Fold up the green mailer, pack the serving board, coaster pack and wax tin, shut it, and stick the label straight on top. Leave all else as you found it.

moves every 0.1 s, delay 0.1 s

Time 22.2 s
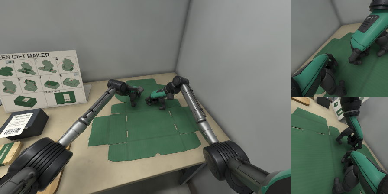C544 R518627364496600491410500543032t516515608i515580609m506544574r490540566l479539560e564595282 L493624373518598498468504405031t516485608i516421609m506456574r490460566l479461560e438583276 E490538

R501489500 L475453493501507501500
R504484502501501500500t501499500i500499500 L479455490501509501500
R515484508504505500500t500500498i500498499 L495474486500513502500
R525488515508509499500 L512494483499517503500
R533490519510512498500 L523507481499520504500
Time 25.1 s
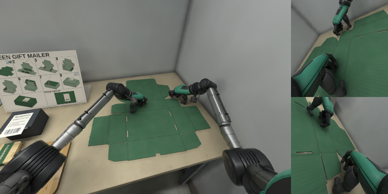C544 R553627380496598517422486561032t516515608i516579609m506544574r490540566l479539560e577595278 L496628360507599493429500430031t516485608i516422609m506456574r490460566l479461560e435584275 E490538

R494505501 L499513499499501500500
R493505501 Lt499502503
R492504501 Li499497501
R491504501t502500501
Rt504500501 L499513499
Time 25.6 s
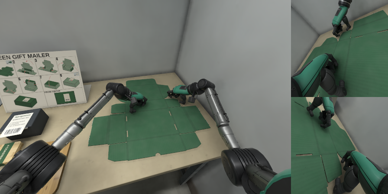C544 R551627380496598517422487561033t512513608i516579609m506544574r490540566l479539560e576596278 L496628361507600493428501430032t515486608i516421609m506456574r490460566l479461560e435584275 E490538

R494504501t505501501 Lt500502503
R494499501t506502500 Li499497501
R494492501t507502500
R493486501t508503499
R492484501t509504498
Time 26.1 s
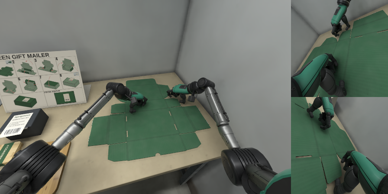C544 R550625379496599517422487561034t512512610i516579609m506544574r490540566l479539560e576595278 L496628360507599493428500430032t515486608i516421609m506456574r490460566l479461560e435584275 E490538

R492490500 Li499496501
Rt510505498
Rt510505498 Lt501502503
Rt510505498
Rt511505497
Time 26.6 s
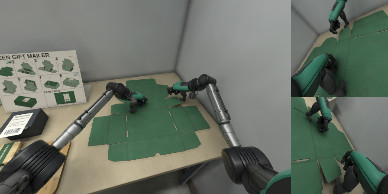C544 R550620379496598517421487560033t513513609i516579609m506544574r490540566l479539560e576595279 L496628360507600493428500430032t515486608i516421609m506456574r490460566l479461560e435584275 E490538

R488496500 Lt501502504
R479483499
R469478499497503502500t508503498 Lt501501503
R460486499493506504500t507502499
R455499501489509506500 Li500499501
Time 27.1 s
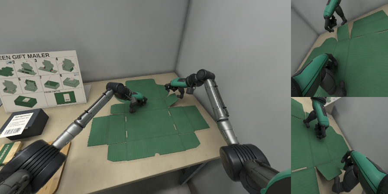C544 R544612379495599515423487562030t517517607i516579609m506544574r490540566l479539560e575594281 L495628361507600493428500430033t515486608i515419609m506456574r490460566l479461560e435584275 E490538

R457507505487512506500t504500500 Lt502500503
R461509506486513506500t502500500 Li500500501
R464513505487513506500t501499501e481495509
R467520503490510505500t500499501e489497505 Lt502500503i499501501
R471527501495506503500t499499501e497500501
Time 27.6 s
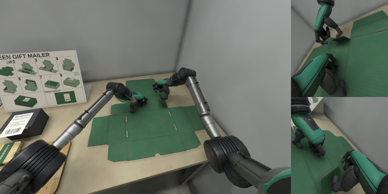C544 R522617379485599494438496579031t523516607i516579609m506544574r490540566l479539560e564592286 L496628360507600493428500431033t515486608i516419609m506456574r490460566l479461560e435584275 E490538

R479527499498502501500t497499501e501502498
R490516500t496499501e502501498
R503495502500499500500t495499501 L499510499t502499503i500501501
R516473502501497500500t494500501 L499503500i500502501
R524457503502495500500t495500500 L499496501i500502500
